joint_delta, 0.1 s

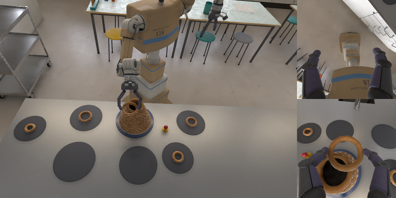R joints 25 31 17 110 44 -99 67, 441 -619 210, 58 -47 -67, -63 -78 0, 84, tips 0 -52 146, 0 48 147. L joints 155 -16 -146 62 -41 87 -94, 398 69 412, 1 0 -100, 0 -100 0, 126, tips 0 75 146, 0 -74 147. Torso joints 577. Base. Camera 900 -974 994, -43 47 -77, 67 74 8

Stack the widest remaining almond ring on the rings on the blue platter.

R500500501500500500499486t500515500i500478498 L501500501500499500501500 B524542470
